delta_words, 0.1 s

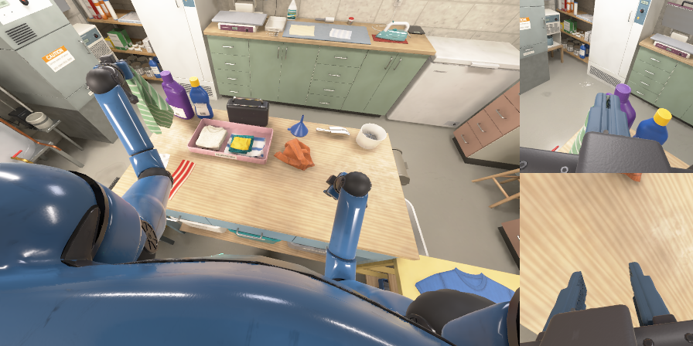R 301 649 333, 10 90 42, 62 -38 68, 51. L -523 340 694, -31 22 92, 95 0 32, 3. Base. Camera 819, 0 85 53, 100 0 0

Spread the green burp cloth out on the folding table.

R right 1 up 18 near 1 L up 19 near 1 close 3 B500500500
